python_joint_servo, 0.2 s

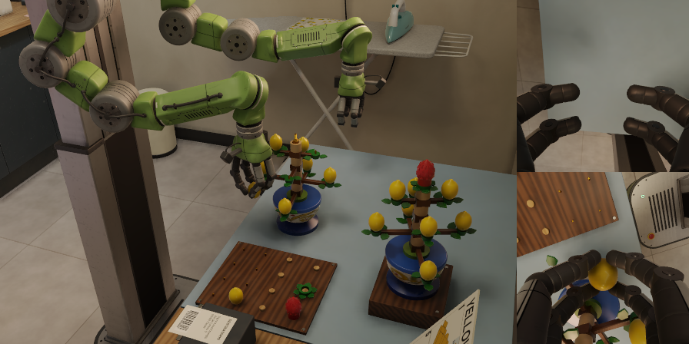R joints -15 -39 76 67 133 130 -13, 400 -110 163, 0 0 -100, -95 32 0, 4, tips 19 -9 146, 18 11 145, -18 13 146, -18 -11 145. L joints 11 -5 68 37 137 123 -139, 531 287 171, 0 0 -100, 8 -100 0, 42, tips 18 29 131, 18 -29 131, -18 -29 131, -18 29 131. Torso joints 834. Base. Camera 887 -1132 899, -36 77 -52, 92 39 -5
right.servo_j([-0.266, -0.679, 1.326, 1.162, 2.323, 2.270, -0.231])
right.gripper.move(0.004)
right.move_thumb(0.019, -0.009, 0.146)
right.move_index(0.018, 0.011, 0.145)
right.move_middle(-0.018, 0.013, 0.146)
right.move_ring(-0.018, -0.011, 0.145)
left.servo_j([0.196, -0.086, 1.183, 0.638, 2.394, 2.153, -2.431])
left.gripper.move(0.042)
left.move_thumb(0.018, 0.029, 0.131)
left.move_index(0.018, -0.029, 0.131)
left.move_middle(-0.018, -0.029, 0.131)
left.move_ring(-0.018, 0.029, 0.131)
torso.move(0.834)
base.move(0.000, 0.000, 0.000)

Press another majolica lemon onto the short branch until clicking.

right.servo_j([-0.294, -0.599, 1.447, 1.024, 2.247, 2.386, -0.444])
right.gripper.move(0.000)
right.move_thumb(0.018, -0.004, 0.144)
right.move_index(0.018, 0.004, 0.142)
right.move_middle(-0.018, 0.005, 0.143)
right.move_ring(-0.018, -0.005, 0.143)
left.servo_j([0.196, -0.085, 1.182, 0.638, 2.395, 2.152, -2.430])
left.move_thumb(0.018, 0.028, 0.131)
